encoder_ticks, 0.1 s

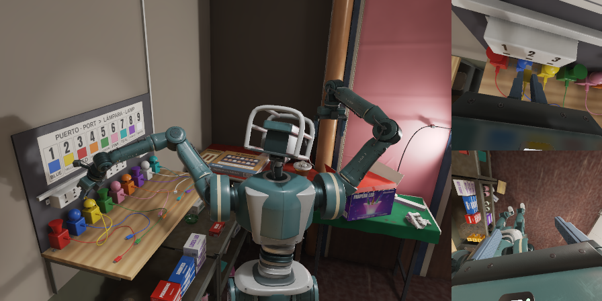R joints 2 143 34 90 -31 111 -152, 303 -285 415, 0 0 -100, 0 -100 0, 110. L joints 131 28 82 90 -95 -57 -60, 171 777 199, 21 55 -81, 94 -35 1, 16. Torso joints 496. Base. Camera -990 238 827, 94 -4 -35, -5 -100 0
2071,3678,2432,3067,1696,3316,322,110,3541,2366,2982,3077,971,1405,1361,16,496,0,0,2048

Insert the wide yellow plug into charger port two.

2071,3677,2431,3067,1695,3316,322,110,3539,2370,2984,3071,974,1406,1361,0,496,0,0,2048
